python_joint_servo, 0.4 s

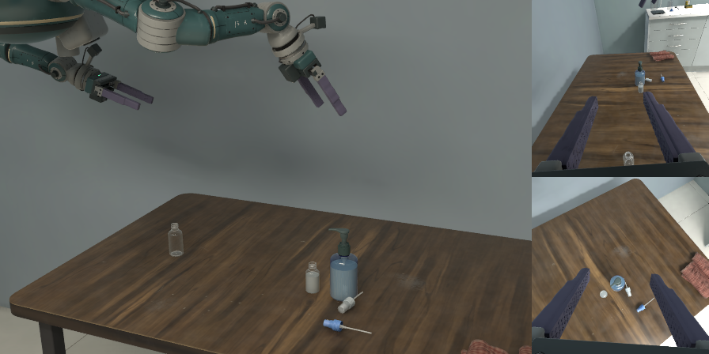R joints 19 66 -12 76 61 -58 -172, 420 -502 1201, 55 -15 -82, -26 -97 0, 80. L joints 11 50 -63 115 -165 5 17, 283 5 1154, 47 -81 -34, -87 -50 0, 60. Torso joints 858. Camera -660 -1535 1539, 62 72 -31, 75 -66 -2
right.servo_j([0.334, 1.152, -0.214, 1.329, 1.070, -1.008, -2.995])
right.gripper.move(0.080)
left.servo_j([0.189, 0.864, -1.107, 2.008, -2.880, 0.087, 0.294])
left.gripper.move(0.060)
torso.move(0.858)

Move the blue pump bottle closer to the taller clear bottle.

right.servo_j([0.334, 1.158, -0.205, 1.338, 1.072, -1.020, -2.993])
left.servo_j([0.190, 0.870, -1.103, 2.024, -2.879, 0.100, 0.297])
torso.move(0.816)
